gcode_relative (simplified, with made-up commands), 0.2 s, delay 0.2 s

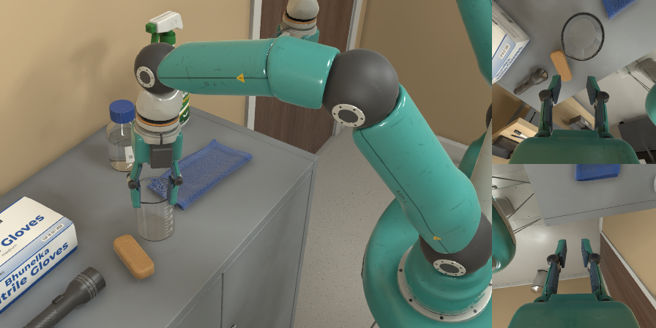R 484 -54 145, 4 0 -100, 99 -12 4, 26. L 506 366 137, 5 7 -100, -67 -74 -9, 46. Camera 9 939 803, 39 -68 -62, -85 -53 4

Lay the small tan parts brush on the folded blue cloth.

T1 G91 G1 X-0.4 Y-0.2 Z0.4
T2 G91 G1 X6.2 Y18.8 Z-27.1 A0.5 B-0.4 C7.1 S47.2
